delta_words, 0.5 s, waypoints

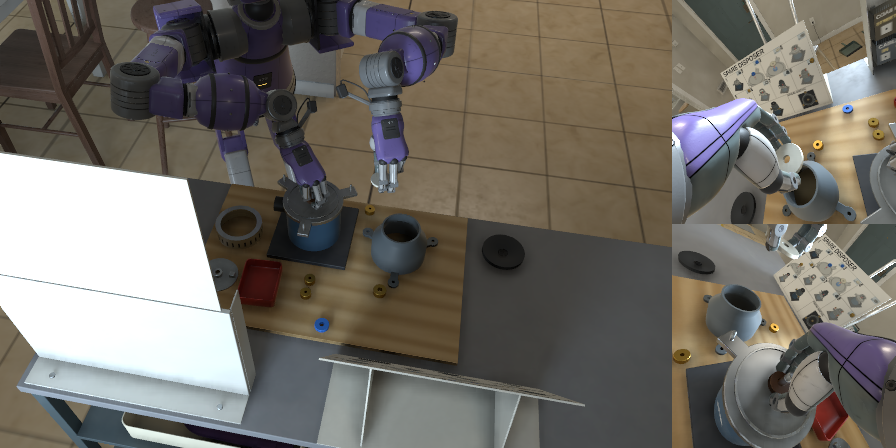R -48 999 939, 1 100 1, 54 0 -84, 29, tips 15 25 124, 24 69 125, 6 69 125, -10 40 66. L 101 894 891, 0 100 0, -21 0 98, 39, tips 15 -20 125, 23 -74 125, 7 -74 125, -10 -42 56. Base. Camera 1148, 0 76 65, 100 -1 0

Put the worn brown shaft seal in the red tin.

R up 17 close 18t500507498i500496499m500496499r500500495 L right 0 tipaway 0 close 15t501491499i500505499m500504499r500500500 B500500500
